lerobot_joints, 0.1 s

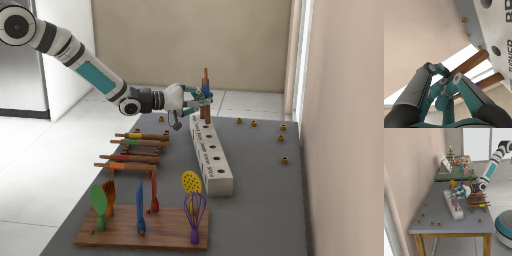R joints -45 76 60 -156 46 71, 747 585 149, 88 47 -6, -47 88 -4, 13, tips 0 -9 140, -20 8 91, 9 15 153, -7 15 151, 15 5 121. Torso joints 663. Base. Camera 1021 -783 669, -21 89 -41, 97 23 0
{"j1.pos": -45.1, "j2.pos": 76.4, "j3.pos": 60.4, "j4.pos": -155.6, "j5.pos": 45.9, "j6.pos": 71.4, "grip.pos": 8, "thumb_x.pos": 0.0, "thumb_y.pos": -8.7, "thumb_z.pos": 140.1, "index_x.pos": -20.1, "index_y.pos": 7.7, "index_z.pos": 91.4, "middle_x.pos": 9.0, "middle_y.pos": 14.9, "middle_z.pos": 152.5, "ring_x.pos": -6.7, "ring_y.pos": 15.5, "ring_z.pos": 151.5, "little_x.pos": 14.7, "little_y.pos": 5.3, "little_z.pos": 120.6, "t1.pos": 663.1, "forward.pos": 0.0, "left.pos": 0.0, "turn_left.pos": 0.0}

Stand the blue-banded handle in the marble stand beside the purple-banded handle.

{"j1.pos": -46.6, "j2.pos": 77.3, "j3.pos": 58.4, "j4.pos": -147.4, "j5.pos": 46.5, "j6.pos": 67.7, "grip.pos": 0, "thumb_x.pos": 0.0, "thumb_y.pos": 4.1, "thumb_z.pos": 130.6, "index_x.pos": -19.7, "index_y.pos": 6.7, "index_z.pos": 93.4, "middle_x.pos": 6.5, "middle_y.pos": 3.8, "middle_z.pos": 148.6, "ring_x.pos": -5.3, "ring_y.pos": 4.8, "ring_z.pos": 147.7, "little_x.pos": 13.8, "little_y.pos": 5.9, "little_z.pos": 122.2, "t1.pos": 663.1, "forward.pos": 0.1, "left.pos": 0.1, "turn_left.pos": 0.0}
